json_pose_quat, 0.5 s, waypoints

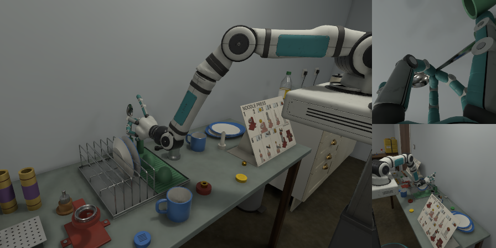R 735 389 196, 99 16 4, -16 99 2, 3, tips 0 -8 133, 101 -33 139, 7 7 133, -6 8 133, -105 -34 136. Base. Camera -98 817 552, 69 -63 -37, -65 -75 6
{"arm": {"position": [0.735, 0.389, 0.196], "rotation": [0.717, -0.050, 0.693, 0.066], "gripper": 0.003, "thumb": [0.000, -0.008, 0.133], "index": [0.101, -0.033, 0.139], "middle": [0.007, 0.007, 0.133], "ring": [-0.006, 0.008, 0.133], "little": [-0.105, -0.034, 0.136]}, "base": [0.000, 0.000, 0.000]}

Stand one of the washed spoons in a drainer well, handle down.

{"arm": {"position": [0.730, 0.389, 0.140], "rotation": [0.717, -0.050, 0.692, 0.066], "gripper": 0.000, "thumb": [0.000, -0.006, 0.131], "index": [0.106, -0.034, 0.135], "middle": [0.003, 0.005, 0.130], "ring": [-0.003, 0.005, 0.130]}, "base": [0.000, 0.001, 0.000]}
